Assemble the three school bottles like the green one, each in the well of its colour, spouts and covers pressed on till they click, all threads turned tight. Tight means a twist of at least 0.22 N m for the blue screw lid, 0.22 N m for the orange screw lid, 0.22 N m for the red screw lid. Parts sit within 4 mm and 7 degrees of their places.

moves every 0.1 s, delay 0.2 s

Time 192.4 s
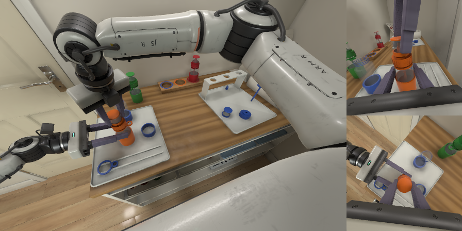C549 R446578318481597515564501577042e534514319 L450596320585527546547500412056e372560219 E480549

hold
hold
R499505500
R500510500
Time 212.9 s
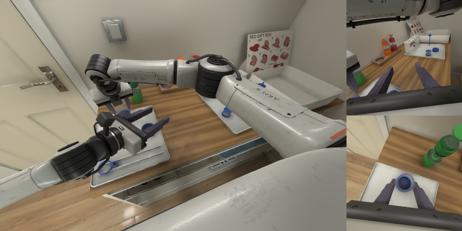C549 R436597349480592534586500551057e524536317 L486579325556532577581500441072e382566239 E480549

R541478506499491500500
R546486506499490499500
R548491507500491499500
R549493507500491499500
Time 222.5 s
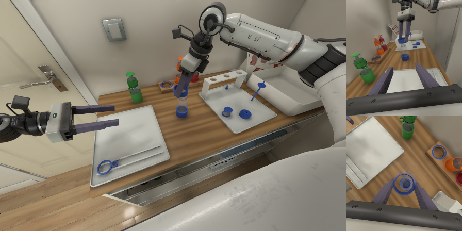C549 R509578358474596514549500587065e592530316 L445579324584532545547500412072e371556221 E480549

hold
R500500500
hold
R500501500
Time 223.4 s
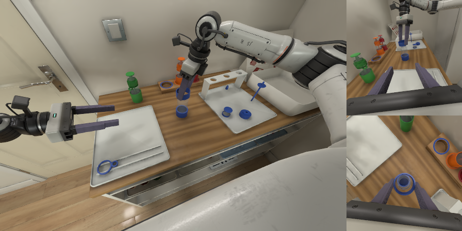C549 R510585359483598509549500587065e587531318 L445579324584532545548500412072e371556220 E480549

R500508500
R502504499
R504502498500500501500
R503502498502500505500
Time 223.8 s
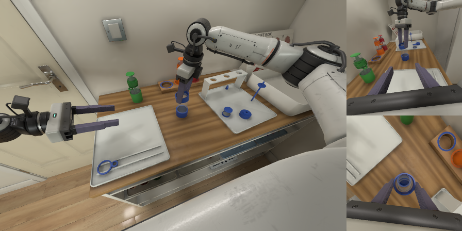C549 R510588359488599507549500587065e584532320 L445579324584532545547500412072e371556221 E480549

R501503499504500508500
R501506500504500508500
R500510500503500507500
R499517501502500504500
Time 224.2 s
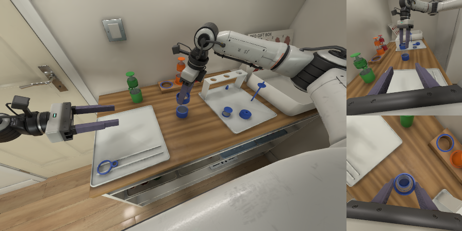C549 R511589358480597511549500587065e590534317 L445579324584532545547500412072e371556221 E480549

R499524501
R499528500
R500527500
R500519500
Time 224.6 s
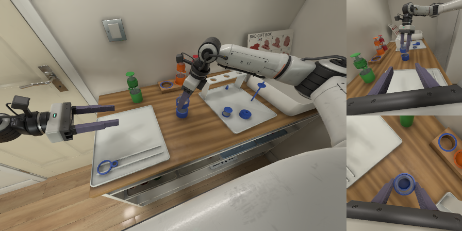C549 R511598358475596513549501587065e594538315 L445579324584532545547500412072e371556221 E480549

R500510500
R500504500
R500501500
hold
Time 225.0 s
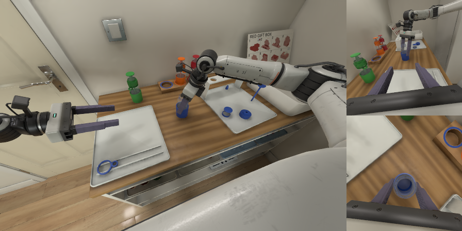C549 R511606359475596514549500587065e594541315 L445579324584532545547500412072e371556221 E480549

hold
R500500500500500500513
hold
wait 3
R500500500
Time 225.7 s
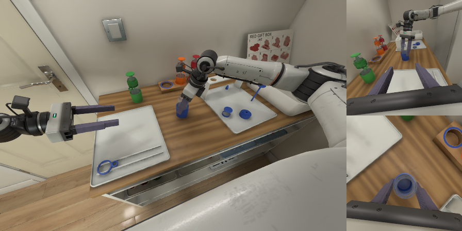C549 R511606359475596514549500587078e594541315 L445579324584532545547500412072e371556221 E480549

R500493500 L501494502500502500500
R500481500 L502485506500505500500
R500468500 L502484518500508500500
R500456499 L502493534500511500500
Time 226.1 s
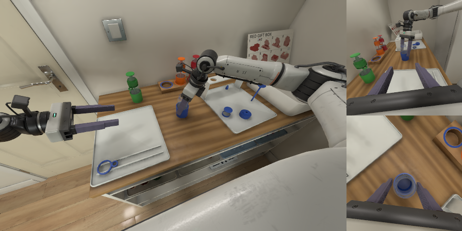C549 R511603359475596514549500587078e594540315 L445577325585532543545500411072e371555224 E480549

R495453495500499500500 L500503539500511500500
R486459489500498499500e489481506 L494510533500510501500
R480464482499497499490e484482508 L488513527500509501500
R470473473499497499500e477486510 L483511518500507500500
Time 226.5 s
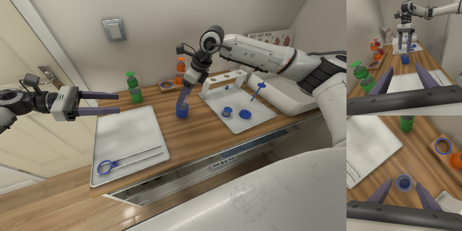C549 R509585357475596514548500588078e592532316 L445575338591531529530500405072e382556246 E480549

R459485463499496499500e469490512 L481507507500506500500
R452494458499496498500e461492513 L485503502
R451500457499496499500e459493511
R452506456499496499500 L499501500
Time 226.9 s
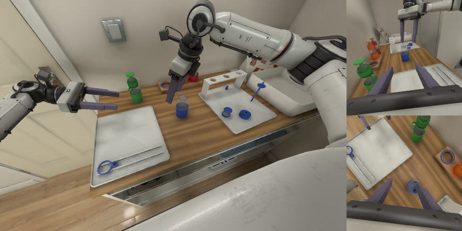C549 R494575343476596511544500590072e579528321 L438579344593531518519500402072e391554259 E480549

R452509457500496499500
R451512457500495499500
R452515457499495500500
R453518459499496500500
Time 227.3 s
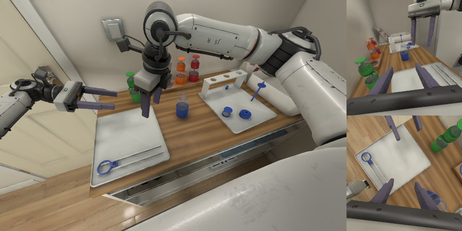C549 R472577324478597510538499593068e557526324 L438579344593531518519500402072e390554258 E480549

R454520459499496499500
R454522459499496499500
R455524460500496499500
R458526463500496500500
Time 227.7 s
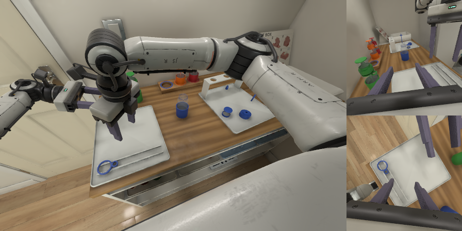C549 R453585307479598507533500595068e539528322 L438579344593531518520500402072e390554258 E480549

R463528468500496500500
R474526477500497500500
R485521486
R493513495500499501500
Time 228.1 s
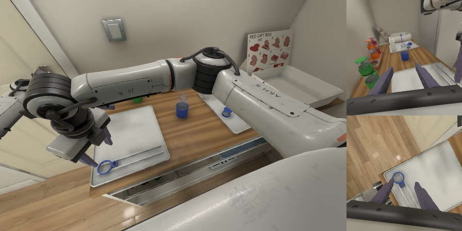C549 R435596291481598506527499596068e518532314 L438579344593531519520500402072e390554258 E480549

hold
hold
hold
R500508500
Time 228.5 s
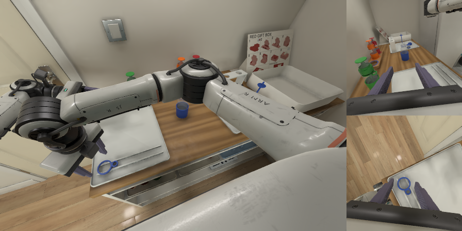C549 R430602287481598505525500597068e513536311 L438579344593531519520500402072e390554258 E480549

R500517500
R500520500
R500519500
R500516500
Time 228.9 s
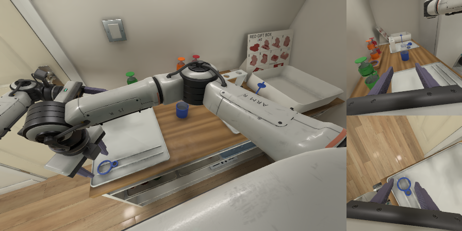C549 R430606287481598506525499597068e513537311 L438579344593531519520500402072e390554258 E480549

R500512500
R500506500
hold
hold
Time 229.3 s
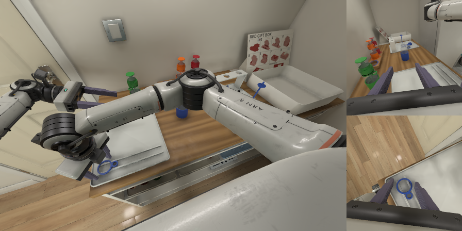C549 R430614287481598505525500597068e513541311 L438579344593531519520500402072e390554258 E480549

R500500500500500500482
hold
hold
hold
R500500500500500500497
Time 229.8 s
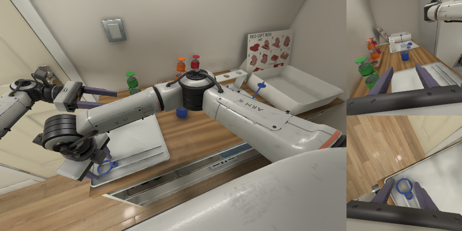C549 R430614287481598505525500597056e513541311 L438579344593531519520500402072e390554258 E480549

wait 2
R502488502
R506476505
R516470515 L500500500
R527469526
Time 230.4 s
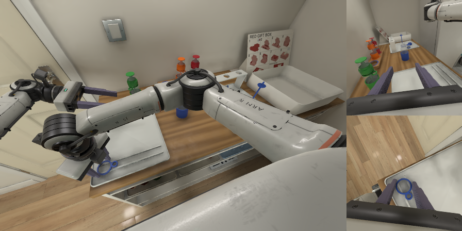C549 R431610288480598506525500597052e515539312 L438579344593531519520500402072e391554258 E480549

R536471534
R541473538
R543476539
R544479540499501499500
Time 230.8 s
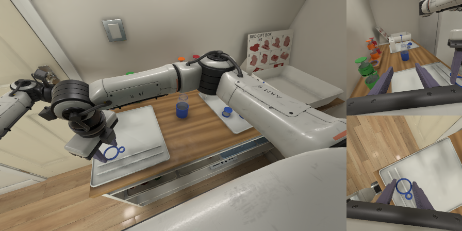C549 R442598298480598506525500597052e526533318 L438579344593531519520500402072e391554258 E480549

R544480541
R544481541
R544483541
R544484541
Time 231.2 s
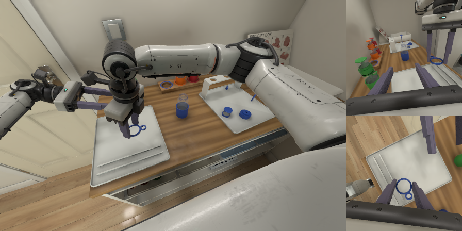C549 R461588316480598505526500597052e549529324 L438579344593531519520500402072e390554258 E480549

R545485542
R545486542
R545489542501501499500
R545492542
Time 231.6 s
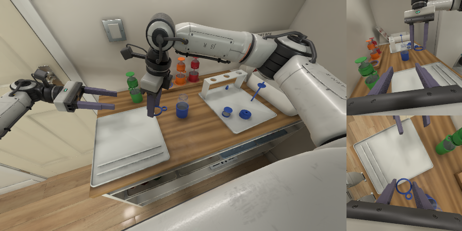C549 R481581334480598505526500597052e568528324 L438579344593531519520500402072e390554258 E480549

R542497539
R537503534
R525510523
R513514512
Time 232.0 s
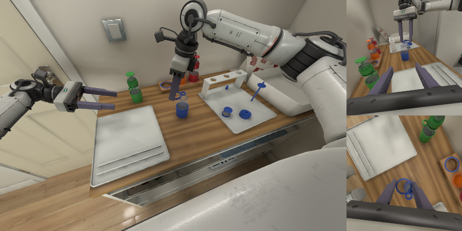C549 R503577354481598505526500596052e584528320 L438579344593531519520500402072e390554258 E480549

R504510505
hold
hold
R500500500
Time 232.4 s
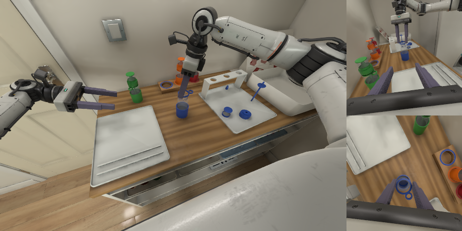C549 R509581359481598506526500596052e585530319 L438579344593531519520500402072e390554258 E480549

R500500500499500499500
R499501499498500495500
R497503499497500491500
R497504500497501490500
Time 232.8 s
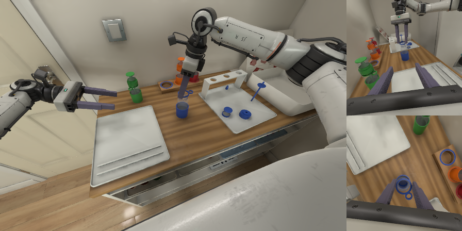C549 R509582359482598505527500596052e585530319 L438579344593531519520500402072e390554259 E480549

R499504500498501491500
R500503500499500495500
R500502500
R502502499
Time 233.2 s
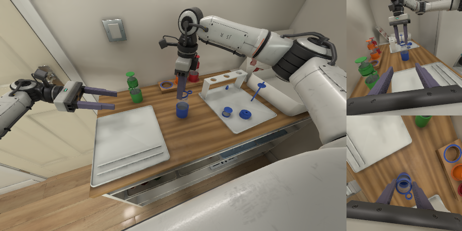C549 R508583359495600501527500596052e576528322 L438579344593531519520500402072e391554258 E480549

R504502499501500501500
R503501499502500506500
R501501500502500510500e524503493
R500504500502500510500
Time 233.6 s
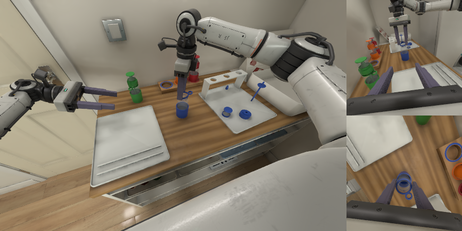C549 R509584359495600502527500596052e579529321 L438579344593531519520500402072e391554258 E480549

R499507500502500508500
R499510500
R500510500
R500509500500500500500
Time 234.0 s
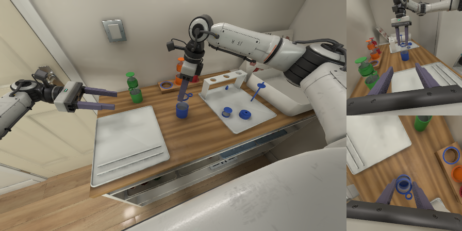C549 R509586359482598505527500596052e585531319 L438579344593531519520500402072e391554259 E480549

R500506500
R500502500
hold
hold
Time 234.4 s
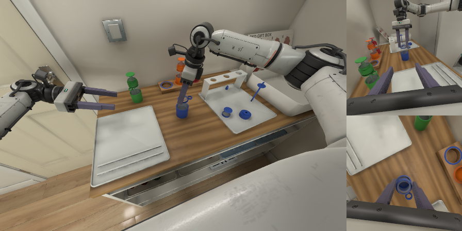C549 R509590359481598505527500596052e586533319 L438579344593531519520500402072e391554259 E480549

R500500500500500500514
hold
hold
hold
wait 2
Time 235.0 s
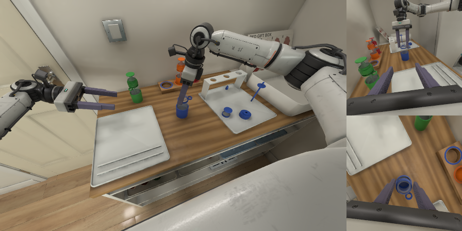C549 R508590359481598505527500596066e586533319 L438579344593531519520500402072e391554259 E480549

R501493501 L504496501
R503482501500501500500 L510488502500498500500
R513472503500503500500 L522484503500495500500
R530468506500506500500 L536488503500493500500
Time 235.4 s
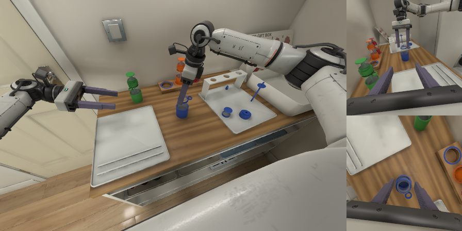C549 R509586359481598505528500596066e586532319 L440577345593531520521500402072e390554257 E480549

R545470511500508500460 L546494503500493500500
R556477513500509500460 L550498504500492500500e495504492
R561484514500509500460 L550503504500492500500
R562488514500509500500 L550506503501492500500
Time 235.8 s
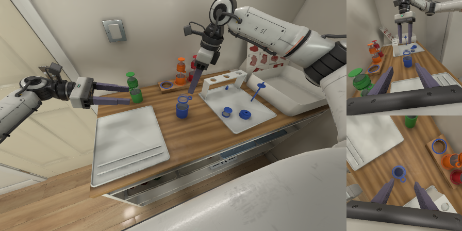C549 R524575363482598507537500593066e593528316 L456573346590532528530500405072e386556253 E480549

R563491515500509499500 L548508502501492500500
R563494515500509499500 L546509500500492499500
R563496515500509500500 L535509496500494499500
R564498515500509500500 L517508492500495500500
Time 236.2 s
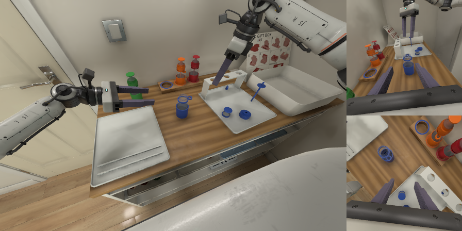C549 R556569370483598510551500586066e608528305 L480577347586532541543500410072e387558253 E480549

R563500515500510499471 L504505492
R563501515501510499500 L500502496500499500500
R564504515501509499500e506496494
R563506515500509499500
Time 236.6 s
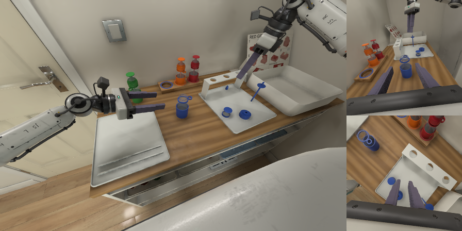C549 R581569376484598512561501579026e613528301 L485579345584532545547500412072e386557252 E480549

R560509515500509499500
R554513514501508499500
R543515511501507499500
R528516507500505499500
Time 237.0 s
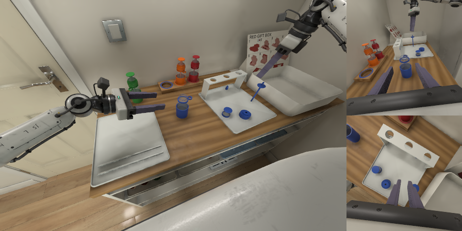C549 R608572382485598514572501570022e613527300 L485579345583532545548500412072e386557252 E480549

R515513505501503498500
hold
R501501501
R499500501500500500500
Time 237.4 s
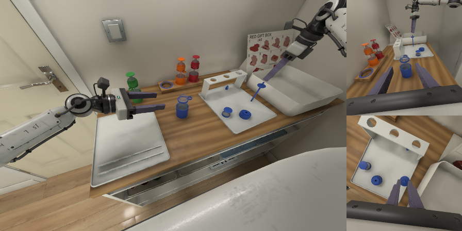C549 R620578384487598515576500565022e611528302 L485579345584532545547500412072e386557252 E480549

hold
hold
R500506500
R499513500
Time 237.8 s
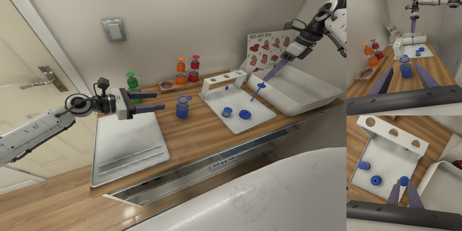C549 R619578384487598515576500565022e611528303 L485579345584532545547500412072e386557252 E480549

R499516500 L500500500
R499515501
R499512500
R500508500
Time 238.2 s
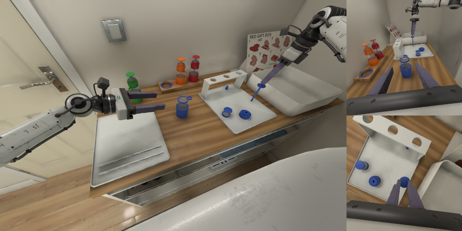C549 R619585384487598515576500565022e612530302 L485579344584532545547500412072e386557252 E480549

R501505500
hold
hold
R499499500500500500485
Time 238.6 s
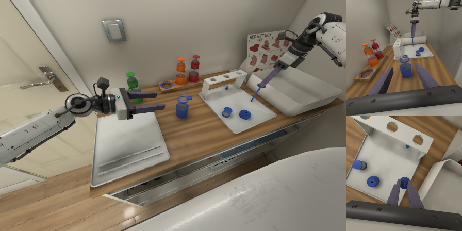C549 R619587384487598515576500565022e612531301 L485579344584532545547500412072e386557252 E480549

hold
R500500500
hold
hold
hold
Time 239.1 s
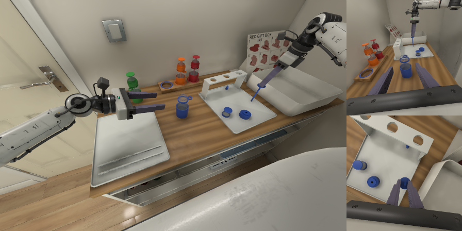C549 R619587384487598515576500565022e612531301 L485579345584532545547500412072e386557252 E480549

R500500500500500500497
hold
hold
hold
R498488499
